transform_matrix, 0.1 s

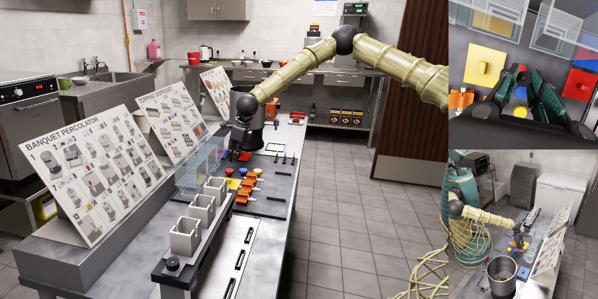R 851 -337 102, 24 -6 -97, -11 -99 4, 27. Base. Camera 642 829 614, 19 -91 -38, -98 -21 0
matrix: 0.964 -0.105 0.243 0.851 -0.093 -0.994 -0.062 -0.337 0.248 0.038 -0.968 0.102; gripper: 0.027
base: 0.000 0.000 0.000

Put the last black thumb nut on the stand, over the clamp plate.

matrix: 0.974 0.053 0.219 0.850 0.059 -0.998 -0.022 -0.308 0.218 0.034 -0.975 0.112; gripper: 0.015
